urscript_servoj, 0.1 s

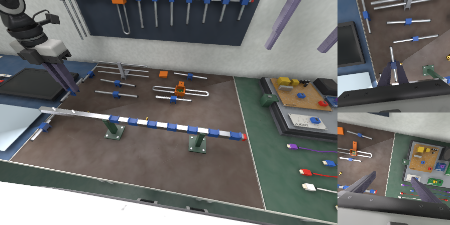R joints 120 32 -100 57 -72 109 -154, 550 -285 273, 0 0 -100, 0 -100 0, 128. L joints 112 68 -105 91 98 -95 21, 464 424 112, 1 0 -100, -2 -100 0, 19. Torso joints 272. Base. Head 8 52. Camera 145 10 434, 61 9 -78, 14 -99 0
servoj([2.0908, 0.5658, -1.7398, 1.0028, -1.2578, 1.9009, -2.6893]) # right
rq_move(0) # right
servoj([1.9517, 1.1812, -1.8332, 1.5909, 1.7066, -1.6505, 0.3715]) # left
rq_move(218) # left
set_torso([0.272])
set_base([0.000, 0.000, 0.0000])
set_head([0.1385, 0.9023])

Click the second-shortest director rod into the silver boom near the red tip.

servoj([1.9501, 1.1411, -1.7932, 1.7090, 1.7419, -1.6647, 0.5335]) # left
rq_move(255) # left
set_base([0.000, 0.000, 0.0005])
